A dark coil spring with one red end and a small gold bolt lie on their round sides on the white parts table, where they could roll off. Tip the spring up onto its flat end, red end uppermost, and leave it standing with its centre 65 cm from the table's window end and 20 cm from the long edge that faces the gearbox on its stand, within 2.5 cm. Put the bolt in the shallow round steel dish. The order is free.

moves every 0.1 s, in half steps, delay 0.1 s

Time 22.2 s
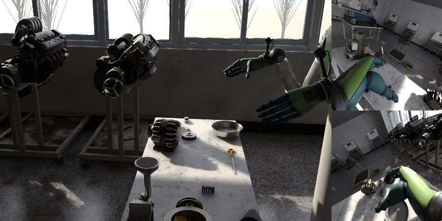C519 R586594660439549437427497568096t515488623i521606624m504606625r487607622l472604602e682637699 L580584507437556554566502575096t515512623i521394624m504394625r487393622l472396602e670631511

hold
Rm500498500
Ri498500500m500481499r500489501l500498501
Ri496500500m500456485r500458494l502476507
Ri495500500m502444462r502436467l506446496
Rm502458456r503448447l507439468
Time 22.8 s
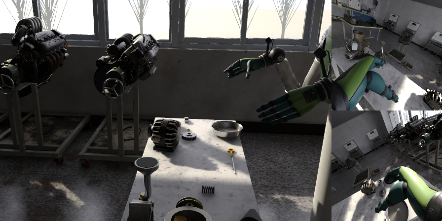C519 R586594660439549437427497568081t515488623i517606624m504562610r488563614l474578609e682637699 L580583507437556554566502575096t515512623i521394624m504394625r487393622l472396602e670631511

Ri498500500m502482468r502476456l504462454
Rl502488463
Rm500499494l500500483
Ri500499500m500500496r500501495l501500494
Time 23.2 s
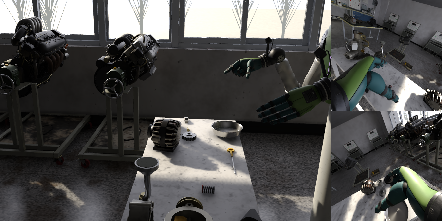C519 R586594660439549437427497568072t515488623i516605624m506544578r490539570l478539562e682637699 L580583507437556554566502575096t515512623i521394624m504394625r487393622l472396602e670631511

R496504500503498499500t500506501i500494501
R490512502507496499500t500511501i500489501
R481520503512492498500t500512501i499485498
R474528504517488496500t500511499i499486492
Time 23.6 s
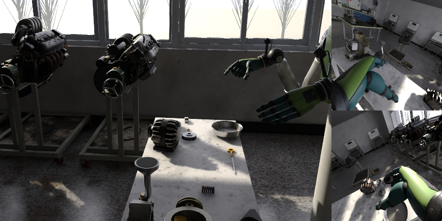C519 R584597660442553438425494565056t515498624i515593625m506544575r490540566l479539559e682636701 L580583507437556554566502575096t515512623i521394624m504394625r487393622l472396602e670631511

R466536507521484496500t500511494i500487485
R462540507526482496500t500513485i501489485
R460540507527482494500t501511484i502490491
R460542507527482494500t501508488i502490497
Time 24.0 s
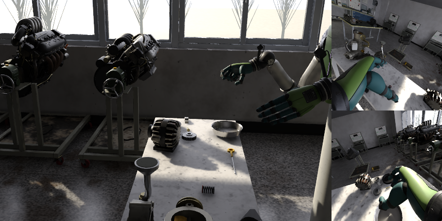C519 R576606661452566442416486553031t516514612i516576608m506544575r490540566l479539559e678632709 L580583507437556554566502575096t515512623i521394624m504394625r487393622l472396602e670631511

R460542507528482497500t501510495i501490500
R459542508528482495500t501510498i501495500
R460542507527482494500t501510499i500497499
R460542507526482496500t500504498i501494497m500500498r500500499l500500499
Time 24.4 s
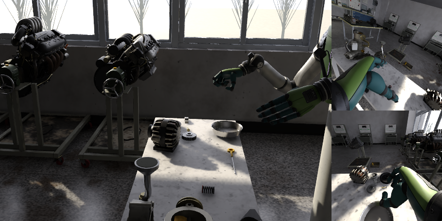C519 R567616663463579451409480537016t517525606i517568608m506544575r490540566l479539559e672627714 L580584507437556554566502575096t515512623i521394624m504394625r487393622l472396602e670631511

R458542506526482496500t499496500i500497500m500500499r501500500l500500501
R458542506527482494500t500500501r501500500l500500501
R460544507528482495500t501502501m500500501r500500501l500500501
R461544505528482497500t501504500r499500500
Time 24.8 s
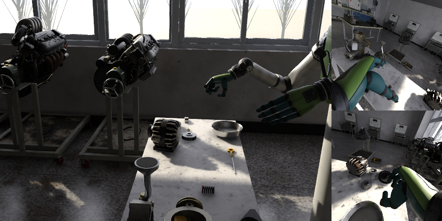C519 R559626665472589464404478519014t517526607i518565608m506544574r491540566l479539560e664622716 L580584507437556554566502575096t515512623i521394624m504394625r487393622l472396602e670631511

R459542504526482496500t500503498i500496498l500500499
R462542503527484494500t501510496i502489495m500500497r500500497l501500498
R462544503527482494500t500501500i500501500m500500501r501500500l501500500
R462544501526482496500m500500501r500500501
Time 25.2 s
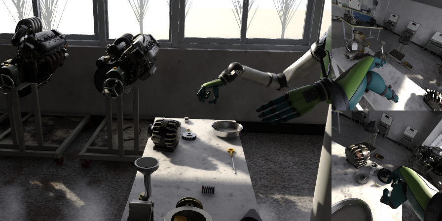C519 R550636666480596479402480501003t518533604i519559605m506543572r490540565l479539559e656618715 L580584507437556554566502575096t515512623i521394624m504394625r487393622l472396602e670631511

R462546501528482497500l500500501
R463548499528482497500
R465548500527482494500
R466546498526482496500
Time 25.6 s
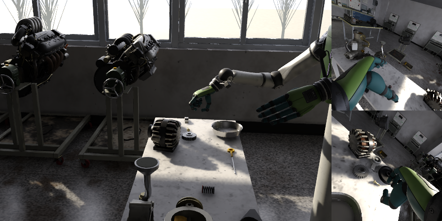C519 R542647667486599497402485484010t518529606i518565608m506544574r490540566l479539560e647614711 L580583507437556554566502575096t515512623i521394624m504394625r487393622l472396602e670631511

R469542497525484498500e465482480
R474540495521486496500
R480532496517490496500
R488522497512492498500
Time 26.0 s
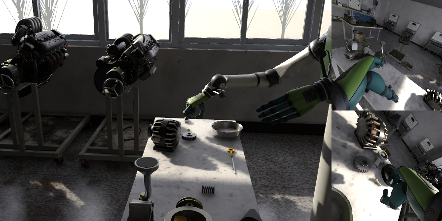C519 R536656667488599512405492471011t518529606i518565608m506544574r490540566l479539560e640611707 L580584507437556554566502575096t515512623i521394624m504394625r487393622l472396602e670631511

R494512499507496499500
hold
hold
R498500499
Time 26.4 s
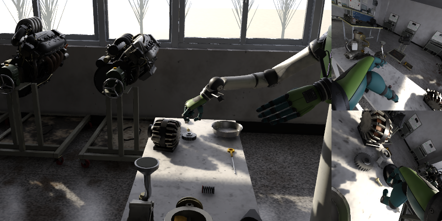C519 R536657666489598515405494469011t518529606i518565608m506544574r490540566l479539560e639611706 L580583507437556554566502575096t515512623i521394624m504394625r487393622l472396602e670631511

R492510494
R484520491
R483528488
R483530488
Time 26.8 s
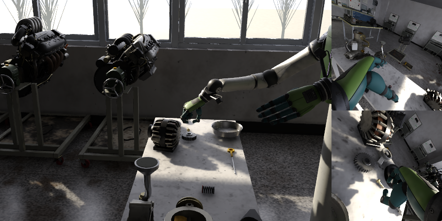C519 R533661665489598514405494469011t518529606i518565608m506544574r490540566l479539560e637611702 L580584507437556554566502575096t515512623i521394624m504394625r487393622l472396602e670631511

R489530491
R495526496
R501524498
R502520496
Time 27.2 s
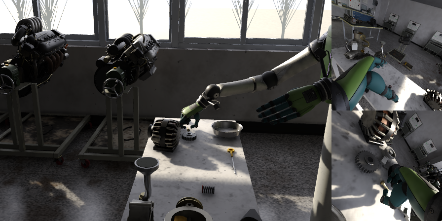C519 R531667663489598514405494469011t518529606i518565608m506544574r490540566l479539560e636612698 L580583507437556554566502575096t515512623i521394624m504394625r487393622l472396602e670631511

R501512498
hold
Rt500502501i500497500
Rt500504501i500495500
hold
